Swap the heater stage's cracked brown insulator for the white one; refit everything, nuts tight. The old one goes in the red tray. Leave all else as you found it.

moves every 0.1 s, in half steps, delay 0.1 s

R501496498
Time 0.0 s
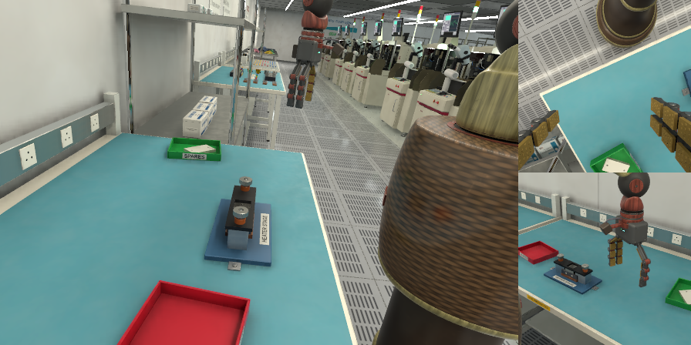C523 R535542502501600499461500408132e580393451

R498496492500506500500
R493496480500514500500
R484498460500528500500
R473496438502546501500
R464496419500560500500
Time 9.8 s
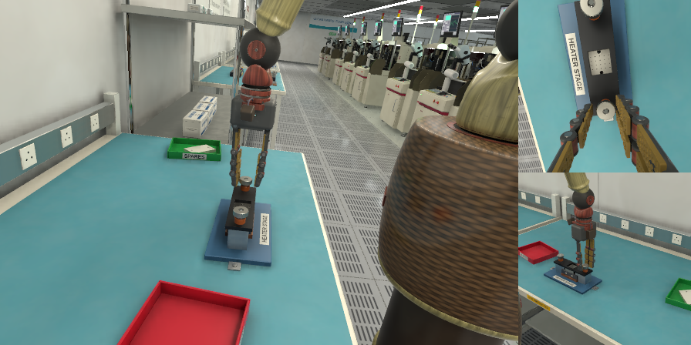C523 R500573428501600500405501531037e546410420

R503498499500608500500
R502496501500608500477
R502496501500608500500
R502496501500602500500
R503498499500562500500
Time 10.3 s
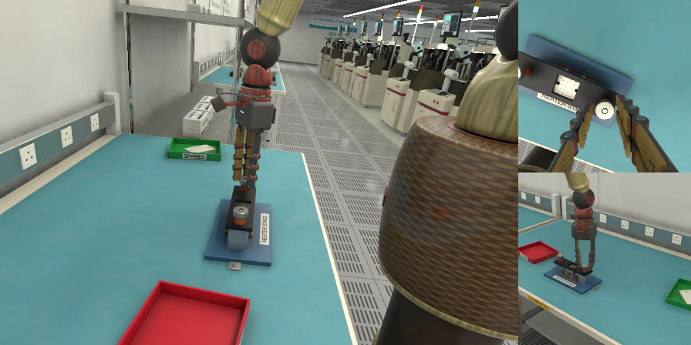C523 R499573428501600500477500597037e546410420

R503498499499522502500
hold
hold
hold
hold
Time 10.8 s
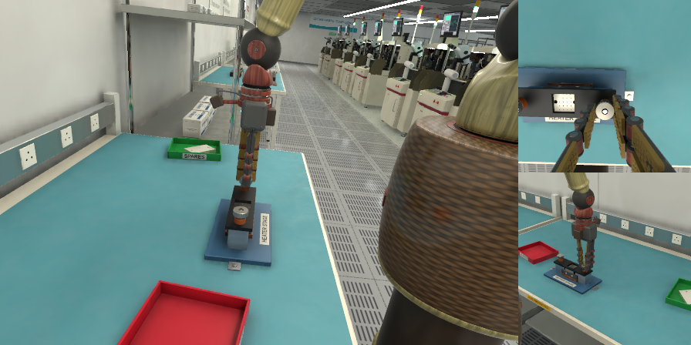C523 R499573428500600499495501600027e546410420

R503496502500452500500
R503496502500406500500
R504496500500392500500
R504496500500392500500
R503496502502390501500
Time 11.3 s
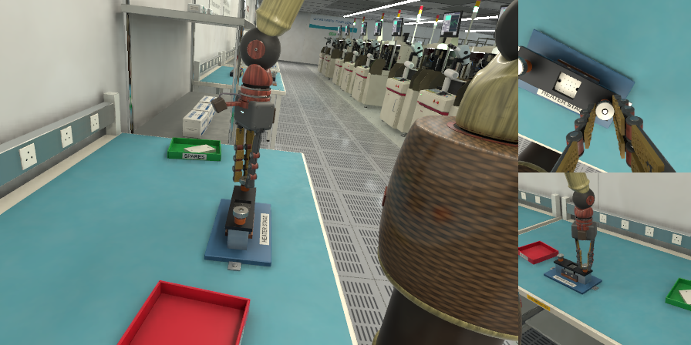C523 R499573428501600499435501576026e547410420

R503496502502390501500
R503496502500390500500
R503496502500392500500
R503496502500392500500
R503496502500390500500
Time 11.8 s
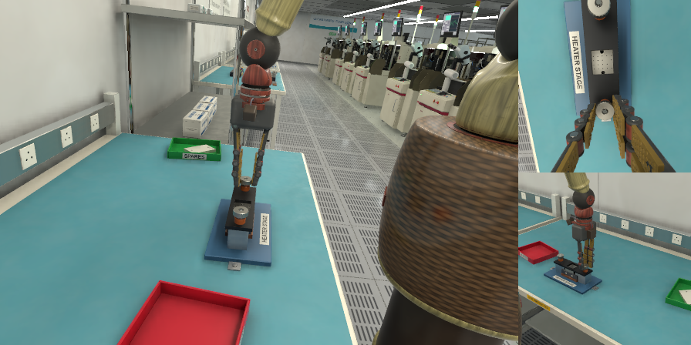C523 R499573428501600500401501483026e547410420

R503496502500390500500
R503496502500390500500
R503496502500390500500
R503496502500392500500
R503496502500392500500
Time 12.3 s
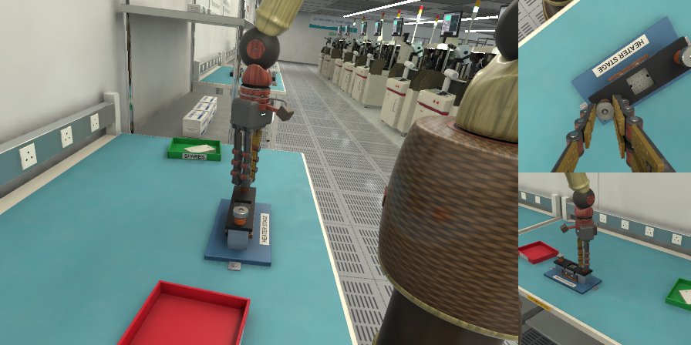C523 R499573428501600500465500406026e547410420

R503496502500390500500
R503496502500390500500
R503496502500390500500
R503496502500390500500
R503496502500390500500
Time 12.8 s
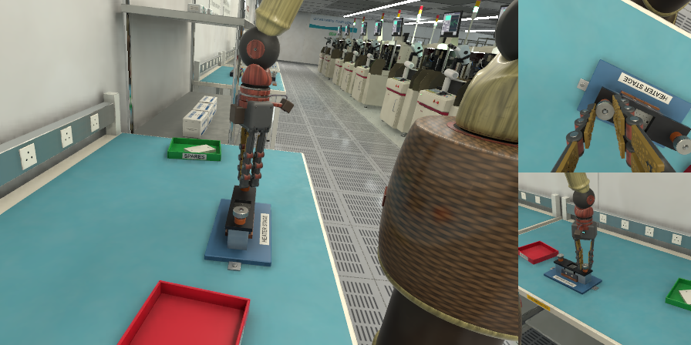C523 R499573428501600500563499422026e547410420

R503496502500392500500
R503496502502392501500
R503496502502390501500
R504496500500390500500
R504496500500390500500
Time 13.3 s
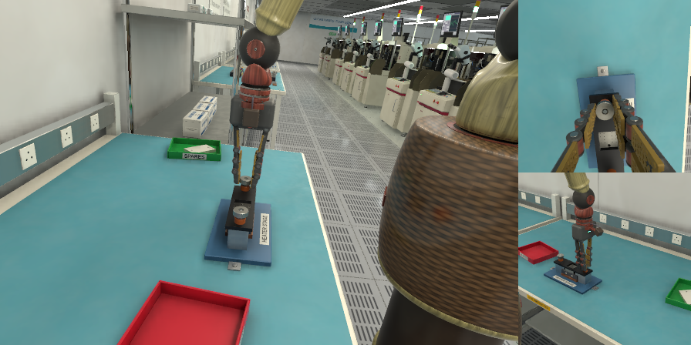C523 R499573428501600500599499514026e547410420

R504496500500390500500
R504496500500390500500
R504496500500400500511
R504496500500444500500
R503496502500498500500
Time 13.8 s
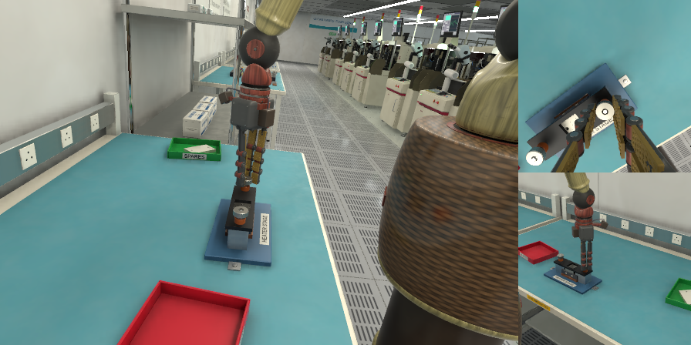C523 R499573428501600500545500589026e547410420

R503496502500552500500
R502496501499590502500
R502496501499606502500
R502496501500608500500
R502496501500608500500
